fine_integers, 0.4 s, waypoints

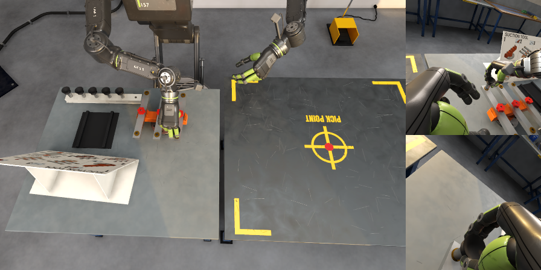R 578 104 135, 6 -1 -100, 100 -3 6, 20, tips 15 29 124, 24 64 126, 6 65 124, -11 43 56, -22 42 51. L 406 336 293, -13 -81 -57, -99 16 0, 44, tips 15 -17 124, 24 -76 125, 7 -76 125, -10 -40 66, -21 -39 60. Base. Camera 1013 252 965, -45 -4 -89, -4 100 -3
57783,10407,13507,22188,21536,486,2042,1490,2897,12364,2351,6422,12550,589,6455,12439,-1053,4267,5586,-2208,4161,5094,40578,33609,29326,14829,-17496,7764,4432,1510,-1703,12409,2357,-7622,12548,657,-7649,12525,-1004,-3998,6616,-2138,-3877,5993,0,0,0

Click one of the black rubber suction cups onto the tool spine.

57817,10439,13478,22180,21555,465,2530,1479,2531,12370,2369,6750,12554,587,6774,12455,-1073,4284,5552,-2097,4003,5170,40548,33659,29314,14760,-17556,7705,4339,1525,-1783,12410,2385,-7664,12552,660,-7656,12522,-1009,-3992,6569,-2112,-3880,5998,19,-27,-1
